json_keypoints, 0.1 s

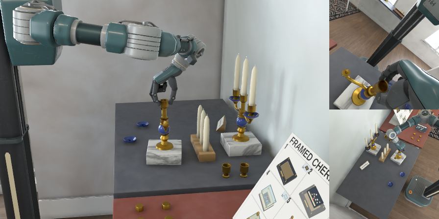R 469 -33 226, -1 -2 -100, -100 1 1, 27, tips 15 24 124, 24 66 125, 6 65 125, -10 40 66, -22 39 59. Base. Camera 341 -1331 671, 9 93 -34, 99 -10 -1
{"arm": {"points": [469.4, -30.7, 346.2, 492.1, -33.4, 226.1, 445.0, -32.9, 226.5], "thumb": [14.8, 23.7, 124.4], "index": [24.2, 66.4, 125.5], "middle": [6.2, 65.2, 125.4], "ring": [-9.9, 40.2, 65.9], "little": [-21.7, 39.4, 59.2]}, "base": [0.0, 0.0, 0.000]}

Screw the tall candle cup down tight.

{"arm": {"points": [469.9, -30.4, 345.8, 483.9, -38.7, 225.9, 454.8, -27.2, 225.8], "thumb": [15.8, 32.7, 123.4], "index": [23.2, 65.4, 125.5], "middle": [6.2, 63.2, 124.4], "ring": [-9.9, 40.2, 64.9], "little": [-21.5, 39.4, 59.2]}, "base": [0.2, 0.1, 0.000]}
